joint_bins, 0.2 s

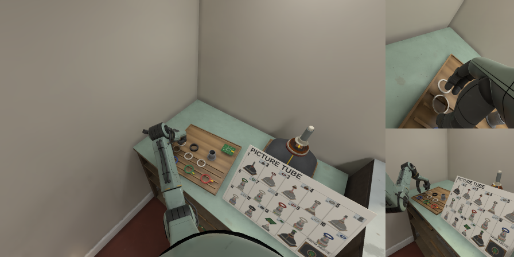R joints -43 25 87 -26 -86 43, 596 373 65, -1 0 -100, 100 -8 -1, 54, tips 20 20 148, 31 92 150, 8 93 150, -14 48 80. Torso joints 599. Base. Camera 102 35 819, 62 30 -72, 43 -90 0

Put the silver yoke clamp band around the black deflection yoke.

129 126 123 128 137 130 119 128 128 128 128 128 128 128 128 128 128 128 128 128 128 128 128
